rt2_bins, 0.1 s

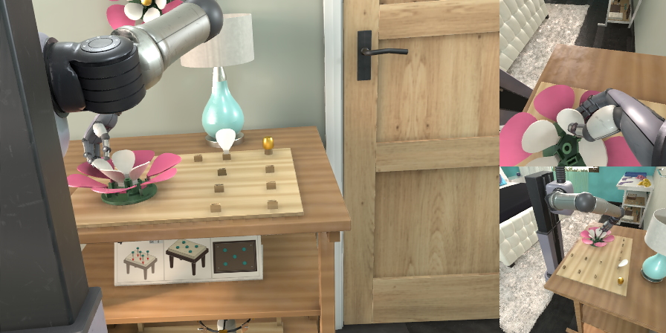R 403 -44 891, -70 -26 -66, 22 81 -55, 18, tips 13 24 105, 18 55 105, 3 55 105, -10 54 102. Base. Camera -649 -340 1237, 94 -3 -35, -6 -100 -7

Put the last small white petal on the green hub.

0 129 128 130 128 128 128 199 128 128 128 128 128 128 128 128 128 128 128 128 128 128 128
